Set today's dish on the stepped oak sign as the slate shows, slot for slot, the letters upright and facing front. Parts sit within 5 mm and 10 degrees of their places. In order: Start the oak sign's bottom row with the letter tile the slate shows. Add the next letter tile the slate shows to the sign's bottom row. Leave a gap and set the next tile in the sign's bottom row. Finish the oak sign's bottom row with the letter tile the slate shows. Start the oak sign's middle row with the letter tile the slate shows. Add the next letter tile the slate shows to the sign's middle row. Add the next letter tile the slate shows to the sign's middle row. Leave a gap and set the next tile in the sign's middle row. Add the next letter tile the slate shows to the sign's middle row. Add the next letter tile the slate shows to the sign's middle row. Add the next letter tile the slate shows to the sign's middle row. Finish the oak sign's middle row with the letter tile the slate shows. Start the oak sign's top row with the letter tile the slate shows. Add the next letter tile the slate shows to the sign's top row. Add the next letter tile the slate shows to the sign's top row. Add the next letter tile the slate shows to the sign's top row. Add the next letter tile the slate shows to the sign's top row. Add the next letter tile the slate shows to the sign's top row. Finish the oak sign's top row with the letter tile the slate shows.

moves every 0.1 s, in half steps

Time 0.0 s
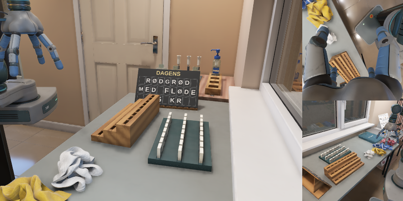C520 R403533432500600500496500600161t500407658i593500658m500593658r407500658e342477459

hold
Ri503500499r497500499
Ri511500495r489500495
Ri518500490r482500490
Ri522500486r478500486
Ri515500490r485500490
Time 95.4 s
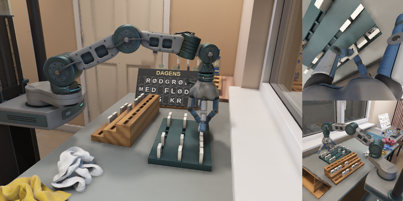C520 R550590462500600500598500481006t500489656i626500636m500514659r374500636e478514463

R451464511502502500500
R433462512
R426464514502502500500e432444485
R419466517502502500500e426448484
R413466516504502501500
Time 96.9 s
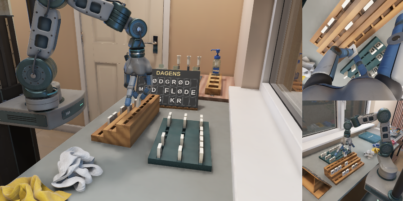C520 R485571474503600507596499473006t500489656i626500636m500514659r374500636e419479453

R440512515504504501500
R451518513504504501500
R463526511504502501500
R474532509504502501500
R484532509
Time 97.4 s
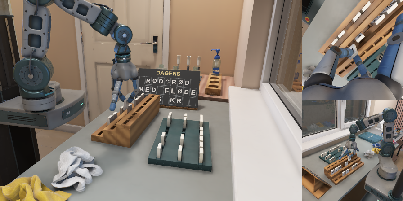C520 R473577478503599510595500470006t500489656i626500636m500514659r374500636e411477451

R493530507502502500500
R499522506
R500514502
R500506500
hold
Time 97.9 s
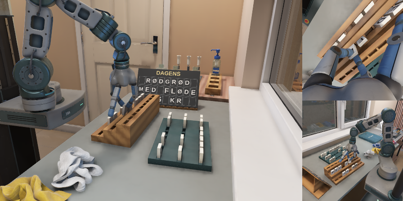C520 R472582479503599511595501469006t500489656i626500636m500514659r374500636e413478452

hold
R500500502498502489500
R497502504496504479500
R493504503495504475500
R495504503494502478500
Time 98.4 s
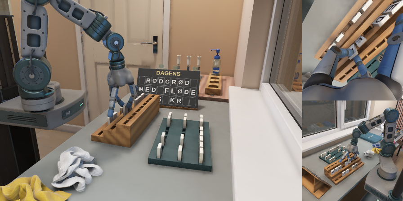C520 R472583479515598509594488467006t500489656i626500636m500514659r374500636e408477451

R498506502496500487500
R500510500
R499508496
R499504494
R499502496498502500500
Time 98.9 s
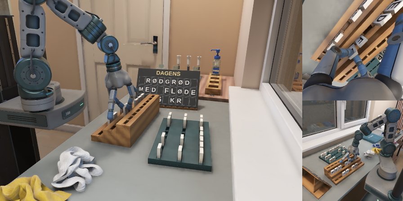C520 R472584479521597507593482468006t500489656i626500636m500514659r374500636e406476451

R500504502494500501500
R503508507489500504500
R504512511487500506500
R502512511487500504500
R502508509489500502500
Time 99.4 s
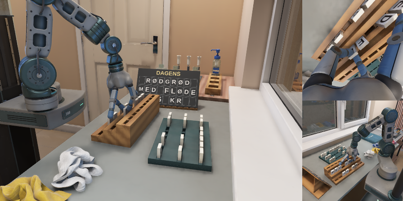C520 R472587480518598498593482469006t500489656i626500636m500514659r374500636e411477454

R501502504494500501500
hold
hold
hold
R498502500t500499501m500498499
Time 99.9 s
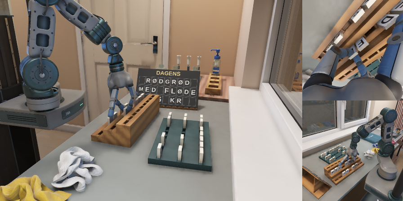C520 R472587481518598495593481469006t500489656i626500636m500514659r374500636e412477456

R498500500t500500501m500499500
R498492500t500499500m500501500
R498482500500502500500t500498499m500503500
R499476496504516501500t500496499m500505499
R502474490506532501500
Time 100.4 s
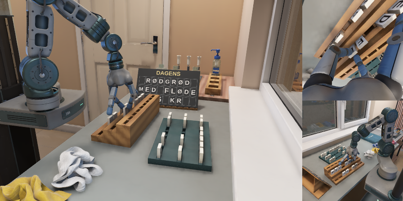C520 R472584480518598496592482465013t500486656i626500636m500517659r374500636e410477454

R509476483508550502500i499500501r501500501
R514480478510562502500t500498501m500500499
R522484472512570502500t500498501i498500502r502500502
R527488466512576500500
R532494461512578500500e517508497
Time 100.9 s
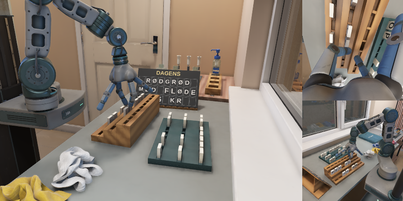C520 R476579474514599496557489419018t500482657i625500637m500519658r375500637e410477453

R537500458512580502500e523510494
R541504455512582502500e531514496
R543506455510582502500
R545510454508582502500
R546512452508580502500
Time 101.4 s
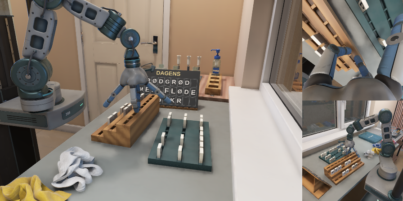C520 R487580462509600497485499401018t500482657i624500638m500519658r376500638e419480452

R548514450508580502500
R548516452508582502500
R547518454506582503500
R545518454504582503500
R543520457504582503500e546528484
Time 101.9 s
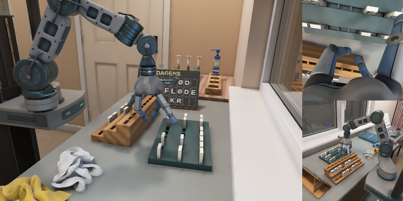C520 R498584451504600499426502433018t500482657i624500638m500519658r376500638e434485449

R538520462504578503500
R528516471502560500500
R522510482500544500500
R515508485500536500500
R516508483502532500500e530494504
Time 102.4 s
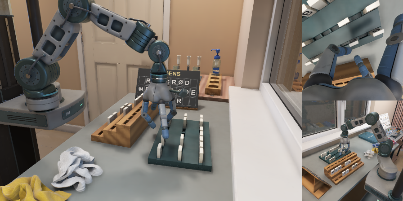C520 R507588443501600499401501485018t500482657i624500638m500519658r376500638e442490446

R515508485502528500500e541478522
R512508492500524502500e540474538
R509506494498524502500e535484539
R508506489500524502500e532492537
R506506491500520502500e527498532
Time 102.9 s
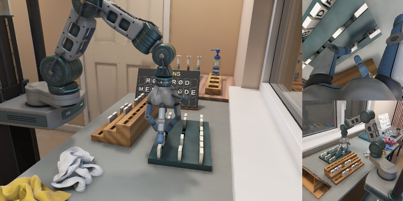C520 R510590440500600500401500510018t500482657i624500638m500519658r376500638e452486454

R505504495500516502500e519500526
R503502494498510500500
hold
hold
hold
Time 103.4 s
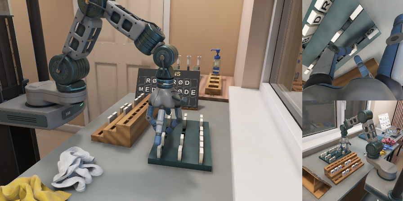C520 R511591438500600500402500520018t500482657i624500638m500519658r376500638e454486458

R500510500
R500520500
R500522502
R498520502
R498512500
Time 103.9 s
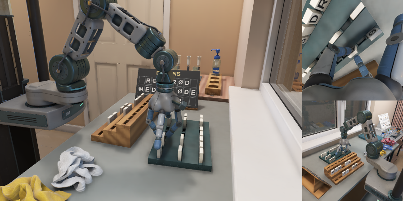C520 R511595439500600500402500520018t500482657i624500638m500519658r376500638e456487457

hold
hold
hold
Rt500506500i502500498m500494500r498500498
hold
Rm500494500r498500498
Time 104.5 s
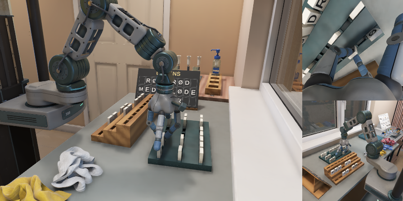C520 R511596438500600500402500520009t500487657i626500636m500515658r374500636e456487457

Rt500502500
Rt500503500m500494499
Rt500504500m500492498
Rt500505500m500492498
Rt500506498m500491496
Rt500507497m500490495
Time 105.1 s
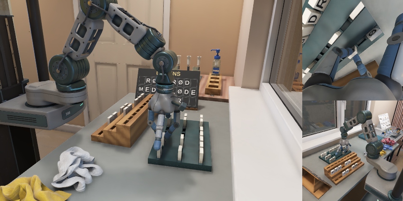C520 R511595438500600500402500520007t500488659i626500636m500513659r374500636e456487457

Rt500507495m500492496
hold
hold
R500492500
R502482500
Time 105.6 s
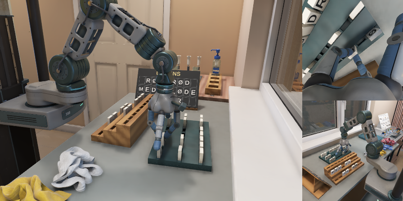C520 R511595438500600500402500520006t500488658i626500636m500513659r374500636e456487457

R502472500
R500466502500498500500
R491462504502484500500
R484462509502466498500
R477464516502450498500
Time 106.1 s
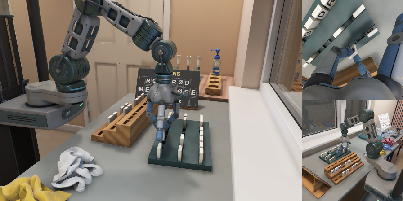C520 R509586440500600501400500507006t500489657i626500636m500514659r374500636e450483458

R472466519502440498500
R465468524502430498500
R458468527502424498500
R454470530502420498500
R451472531502418498500
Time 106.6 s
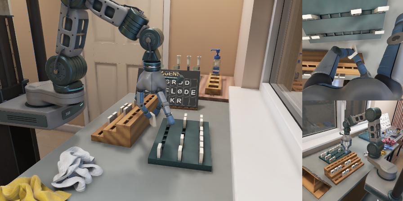C520 R499578446501600503417503445006t500489657i626500636m500514659r374500636e437478461

R451474533503418496500
R449478535503418496500
R446482537503418496500
R446484537503418496500e438496494
R448490537503418496500e441498491
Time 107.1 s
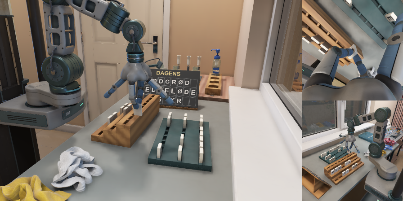C520 R485572456502600506479506402006t500489657i626500636m500514659r374500636e419476461

R450494535503418494500
R455500534501420494500
R457504533501420494500
R464512530502418492500
R469518525502418492500
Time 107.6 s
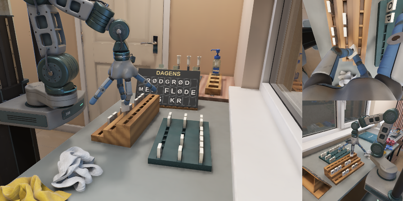C520 R474572464503600508546506411006t500489657i626500636m500514659r374500636e406477459

R475526522501424494500e494498478
R484530517501430494500e506496469
R491532513502438492500e514496470
R496530509502450492500e516496479
R498522508501466496500e514498488
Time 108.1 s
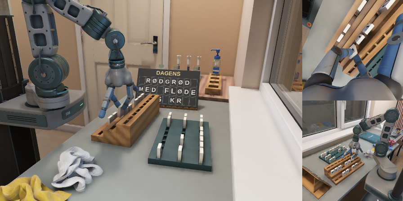C520 R469580469504599512592501461006t500489657i626500636m500514659r374500636e407476453

R499514504500482498500e509500494
hold
R500500498500498500500
hold
R500500500
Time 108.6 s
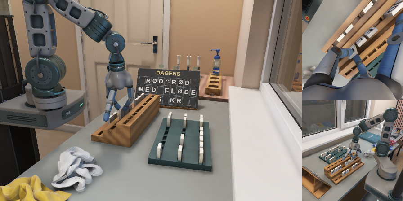C520 R469582469504599512595500470006t500489657i626500636m500514659r374500636e409476452

hold
R501500506491502502500
R502500513483502505500
R501500516480500506500
R501500515480500506500
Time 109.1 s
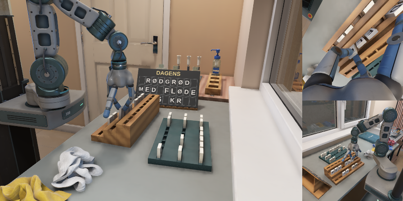C520 R469582471501600502595500469006t500489657i626500636m500514659r374500636e411476454

R500504508
R501510504495500503500
R500508502
R503504505
R501504504
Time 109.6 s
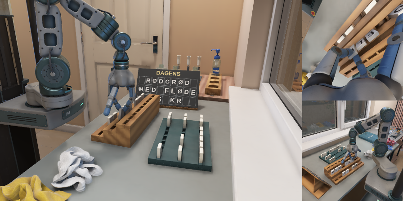C520 R469583473498600497595500469006t500489657i626500636m500514659r374500636e415476456

R500508500502500498500
R497512495507500497500
R495516493509500498500t500499501m500497498
R497516493507500497500t500498501m500497497e501502486
R499518496504498499500t500497502m500496497e505504487
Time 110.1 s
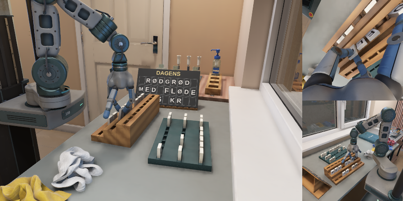C520 R469585472501600501595500469007t500488657i626500636m500514659r374500636e414476454

R497514495t500497502m500493496
R498506498502500500500m500491496
Rt500501500m500491496
R498504498
hold
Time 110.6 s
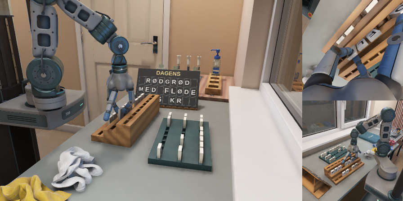C520 R469586471501600502595500469007t500485660i626500636m500510656r374500636e414476454

R498500498
R501498496
R500496498
R500494498502500500500
R501492496509500498500
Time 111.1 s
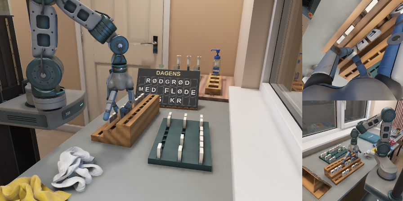C520 R469585471500600503595500469007t500484660i626500636m500509656r374500636e413476453

R502492492515500495500
R500496490518500493500
R502500490518500493500
R501502494511500496500
hold
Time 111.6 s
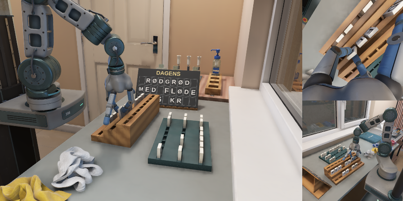C520 R469584469505599516595500469007t500484660i626500636m500509656r374500636e410476450

hold
hold
hold
R502500502498498510500
R504502503497498518500
